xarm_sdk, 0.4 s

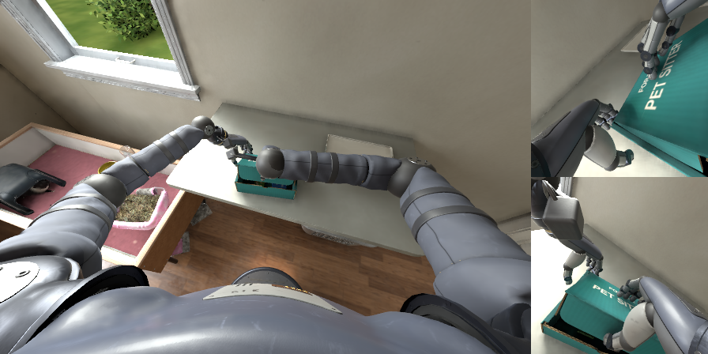R 502 39 969, 9 11 -99, 99 -11 8, 70, tips 14 4 124, 21 87 126, 4 92 125, -12 93 122, -27 87 110. L 584 141 904, -16 -11 -98, -75 66 5, 52, tips 15 -14 125, 20 -81 126, 4 -80 126, -12 -81 122, -28 -83 109. Base. Head 5 56. Camera 120 6 1482, 55 5 -83, 8 -100 0
right.set_servo_cartesian([502.0, 39.0, 969.2, 175.3, -6.9, 84.1])
right.set_gripper_position(623)
right.move_thumb(13.9, 3.9, 124.0)
right.move_index(21.0, 86.7, 125.5)
right.move_middle(4.2, 92.0, 125.3)
right.move_ring(-12.2, 93.4, 121.6)
right.move_little(-27.0, 87.5, 109.7)
left.set_servo_cartesian([584.1, 140.8, 904.4, 177.1, -10.6, -130.9])
left.set_gripper_position(460)
left.move_thumb(15.3, -13.6, 124.7)
left.move_index(20.5, -81.3, 125.6)
left.move_middle(3.8, -79.9, 125.7)
left.move_ring(-12.3, -80.7, 121.7)
left.move_little(-27.7, -83.2, 109.0)
base.move(0.0, 0.0, 0.0)
head.move(4.8, 56.4)

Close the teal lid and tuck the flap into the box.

right.set_servo_cartesian([501.2, 37.9, 966.0, 172.3, -6.9, 85.4])
right.set_gripper_position(487)
right.move_thumb(14.9, 9.7, 124.9)
right.move_index(21.1, 85.7, 125.5)
right.move_middle(4.2, 91.9, 125.3)
right.move_ring(-12.2, 93.2, 121.6)
right.move_little(-27.9, 90.6, 108.5)
left.set_servo_cartesian([582.9, 140.1, 903.2, 177.0, -10.7, -131.1])
left.set_gripper_position(442)
left.move_thumb(15.3, -13.7, 124.7)
left.move_index(21.6, -77.0, 124.8)
left.move_middle(3.7, -80.0, 125.8)
left.move_ring(-12.3, -80.9, 121.7)
base.move(-0.1, 0.0, 0.0)
head.move(4.9, 56.3)
